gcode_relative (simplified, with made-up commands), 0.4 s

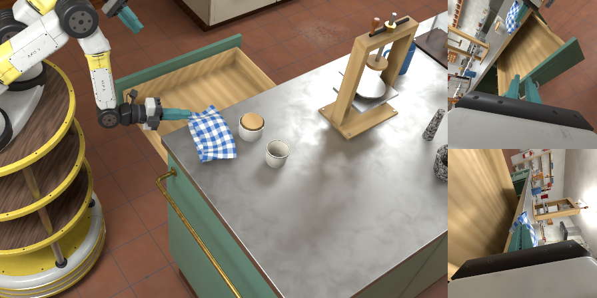R 643 159 868, 89 41 -19, 18 8 98, 2. L 375 487 930, 77 -36 -53, -60 -9 -80, 16. Camera 933 -1034 2163, -8 64 -77, 98 19 6

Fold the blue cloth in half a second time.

T1 G91 G1 X5.3 Y4.2 Z-1.6 A-0.1 B0.1 C0.0 S15.9
